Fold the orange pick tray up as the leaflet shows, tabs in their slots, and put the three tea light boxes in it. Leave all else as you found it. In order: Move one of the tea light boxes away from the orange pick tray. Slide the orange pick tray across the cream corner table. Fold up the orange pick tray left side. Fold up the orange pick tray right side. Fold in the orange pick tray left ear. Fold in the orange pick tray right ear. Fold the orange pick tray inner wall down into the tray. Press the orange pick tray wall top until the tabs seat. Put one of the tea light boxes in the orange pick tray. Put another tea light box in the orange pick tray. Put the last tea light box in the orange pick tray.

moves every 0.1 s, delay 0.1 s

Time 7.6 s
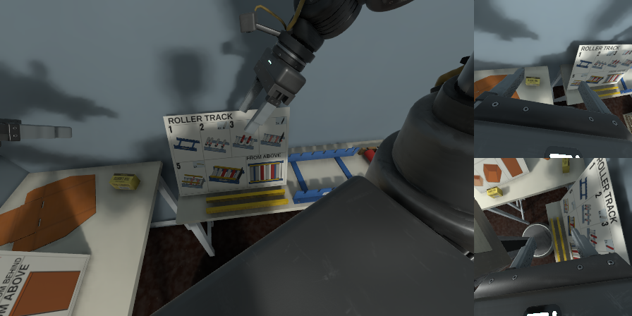C550 R503555326450586488487506599070e526459282 L404552316514568572598500481107e352529232 E469551

R500499499
hold
hold
hold
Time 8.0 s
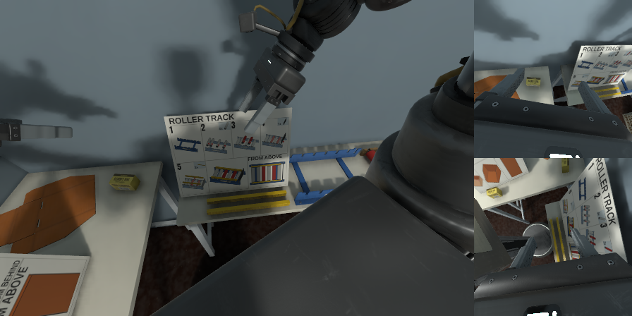C550 R503555326450586489487506599070e525459283 L404552316514568572598500480107e351529233 E469551

hold
hold
hold
hold
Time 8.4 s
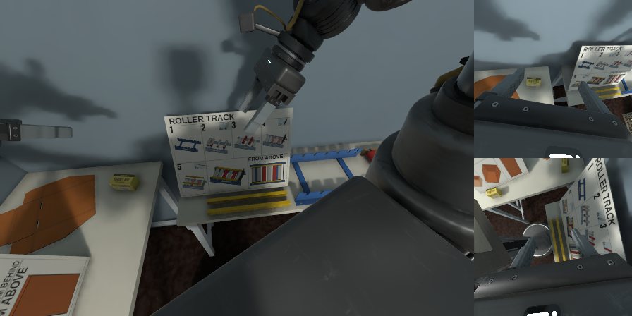C550 R503555326450586488487506599070e526459282 L404552316515568572598500480107e352529232 E469551

E506499
E525495
E554490
E588483
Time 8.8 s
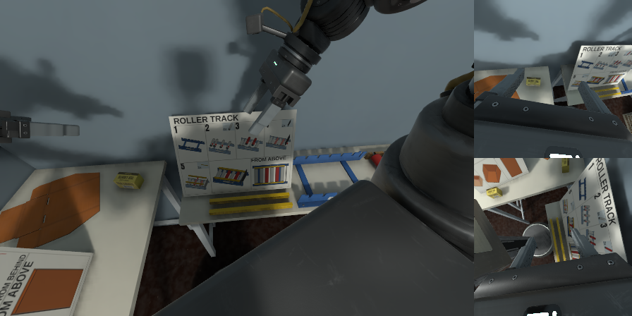C549 R511555325449586493495506600070e530459279 L412552323520568570596500472107e352529244 E474550

E618478
E640474
E650472
E648472
